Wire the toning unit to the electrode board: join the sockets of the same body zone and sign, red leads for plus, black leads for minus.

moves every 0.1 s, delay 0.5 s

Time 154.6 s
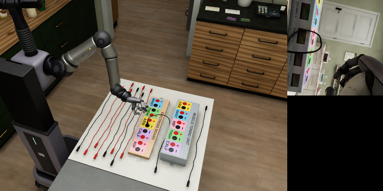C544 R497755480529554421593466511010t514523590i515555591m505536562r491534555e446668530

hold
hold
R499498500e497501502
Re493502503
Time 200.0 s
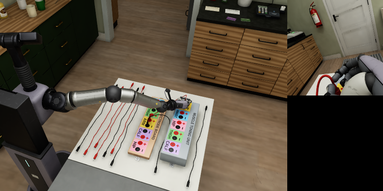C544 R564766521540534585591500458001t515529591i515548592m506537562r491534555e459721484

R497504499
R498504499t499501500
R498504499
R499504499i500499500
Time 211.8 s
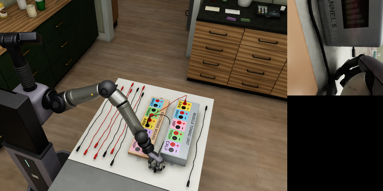C544 R515794415488585448597500477006t515526591i515552592m505537562r492534555e454705476

Rt503523484i505480484
Rt503523485i505479485m500500497r500500498
Rt502517491i504483489r500500498
Rt501512494i503486492m500500497r500500498
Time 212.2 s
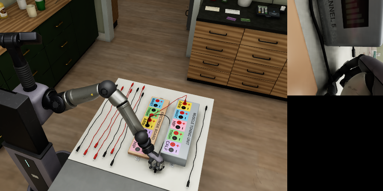C544 R515794415488585448597500477002t515528590i516548591m506537562r492534555e454706476

Rt500509496i502489494r500500498
Rm500500497r500500498
Rt501510495r500501498
hold
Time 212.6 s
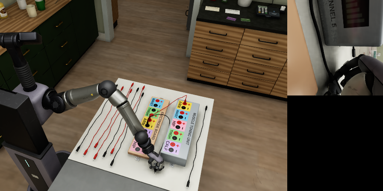C544 R515794415488585448597500477000t515530589i516548591m506537559r492534552e454706476

R499500501t502511495i500488493m500500498r500501498
R499499501i500488492
R499492501t503512494i501487491m500501498r500501499
R499482500t503514493i501486490
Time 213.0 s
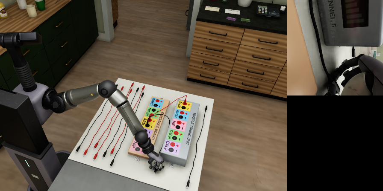C544 R515794415488585448597500477000t514529590i517548592m506537556r492534549e454705476

R499468500
R499455501
R500446507
R502441514t502512494i502487492r500501499e493501543
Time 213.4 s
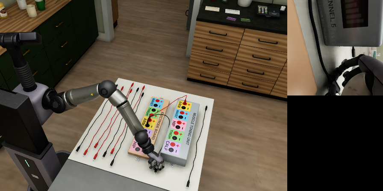C544 R515794415488585448597500477000t514529589i517547592m506537553r491535547e454706476

R505442524t502511495i502489493e491501542
R509445533e490504541
R512452542e490508541
R514459546e491511537
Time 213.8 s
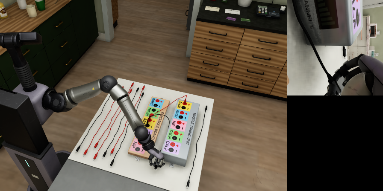C544 R515784415488585448597500477001t514529590i516547591m506538552r491536547e454706486

R513468543e492511530
R510475536e494509522
R506484523e496506513
Re498503506
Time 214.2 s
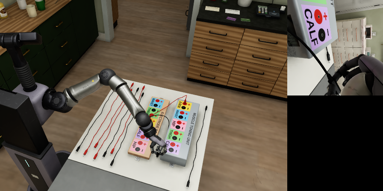C544 R517765423488585448597500477001t514529590i516547591m506538552r491537546e451706500

hold
hold
hold
R499499501
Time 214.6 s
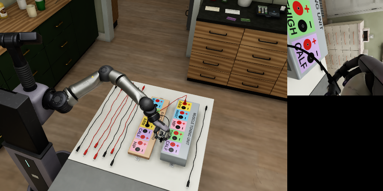C544 R522755436488585448597500477001t515529590i516547591m506538552r491537546e448709511

hold
R500499501
hold
hold
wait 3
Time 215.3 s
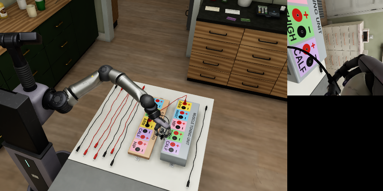C544 R522754438488585448597500477001t515529590i516547591m506538552r491537546e448710512

Re501498500
R499500500
Re502493500
Re502490500
Re502486500
Re503485499
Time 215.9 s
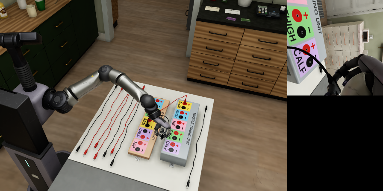C544 R522754438488585448597500477001t515529590i516547591m506538552r491537546e448710512

Re503483499
Re504482499
Re504482498
Re504483498
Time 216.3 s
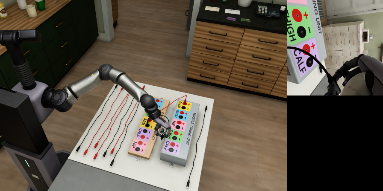C544 R522754438488585448597500477001t515529590i516547591m506538552r491537546e448708513

Rt502510496i502489492e504483498
R499499501e504482497
Re504483497
Re504485497
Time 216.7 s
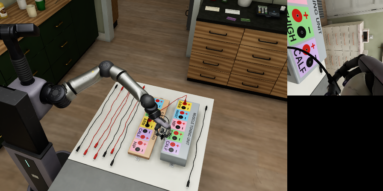C544 R522754438488585448597500477001t515529590i516547591m506538552r491537546e449703512

R499498500e503488497
Re503491498
hold
hold
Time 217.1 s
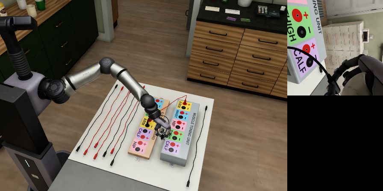C544 R522754438488585448597500477001t515529590i517547591m506538552r491537546e450697512

hold
hold
R502497511503500499500
R506496524506501498500
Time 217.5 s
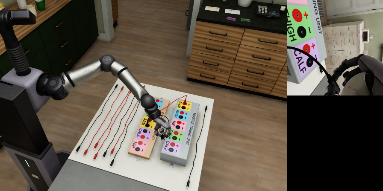C544 R522754438488585448597500477001t515529590i517547591m506538552r491537546e451692511

R512494539512501496500e494496509
R515493548516502494500e494492508
R516493551520502493500e494487504
R516493551522502493500e495487502
R515493549523502493500e496485498
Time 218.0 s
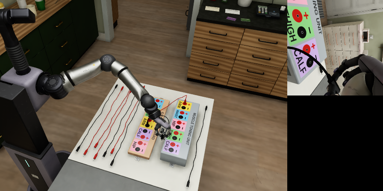C544 R523754439488585449597500477001t515529590i517547591m506538552r491537546e451692511

R515493548524502492500e497484496
R514494546524502492500e497483494
R513494543524503492500e498484492
R513494542524503492500e499485490
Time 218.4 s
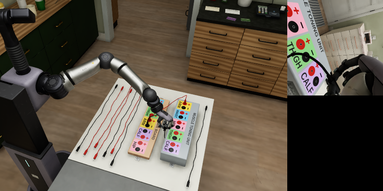C544 R527753453492593463597498475001t515529590i517547591m506538552r491537546e449690514

R513494541524502492500e500487489
R513495541524502492500t503510496i501488492e500487487
R513495541523502492500e501488486
R513495541523502492500
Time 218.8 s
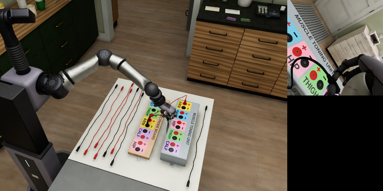C544 R533751470500599488596497472001t515529590i517547591m506538552r491537546e448685514

R514494541524502492500
R516494542524503492500t501511495i502490493
R518494542524503492500
R522495542523502492500
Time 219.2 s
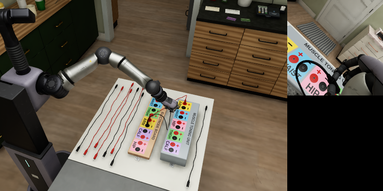C544 R537750484509599515595497469001t515528590i517547591m506538552r491537546e447680511

R526498539523502492500
R532508527523502492500t501512495i501488492
R534520513522502492500t501513494i501487491r500500501
R529531502519502493500t501516492i502485489
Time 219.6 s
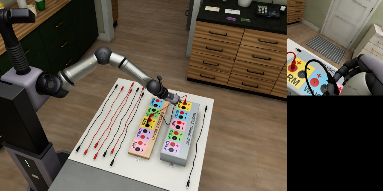C544 R543748498517590540594497466002t517528590i516547591m506538552r491537546e448677506

R521536496515502494500t502518490i504484487
R512534494510502496500t502520488i505482485
R506528495t502522486i505480483
R502518496t501523485i505479482
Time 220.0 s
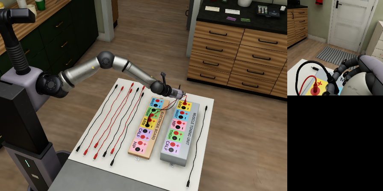C544 R551748512526575561593499463002t517528590i517547591m506538552r491537546e452682501

R500509498501500499500
hold
hold
hold
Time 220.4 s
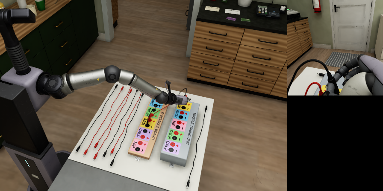C544 R560759513531561573592500461001t517529590i516547591m506538552r491537547e458698493

hold
hold
hold
hold
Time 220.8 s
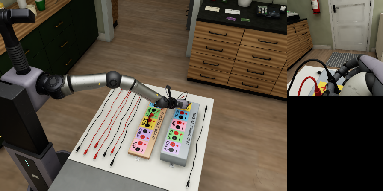C544 R561763512532559574592500460001t518529590i516547591m506538552r491537547e459704492

R498499499
hold
hold
R498498500
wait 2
R501503504502500498500
R504507506503500497500
R506510506504500496500
R506510505504500495500
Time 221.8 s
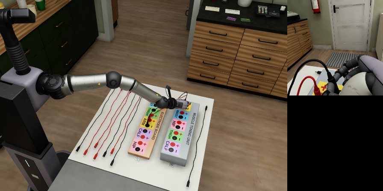C544 R561764512532559574592500460001t518529590i516547591m506538552r491537547e459704492

R503508502
R500506501502500497500
R499504500502500498500
hold
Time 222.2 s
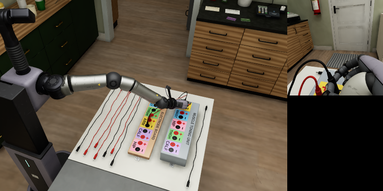C544 R561764513533557575592499460001t518529590i516547591m506538552r491537547e459706491

R498500500t499522485i505479481
hold
hold
hold
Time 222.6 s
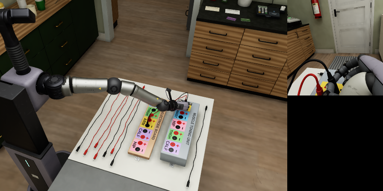C544 R563768514535554577592496460001t518529590i516547591m506538552r491537547e459714490

hold
Rt504521487i505478480
hold
Rt508519489
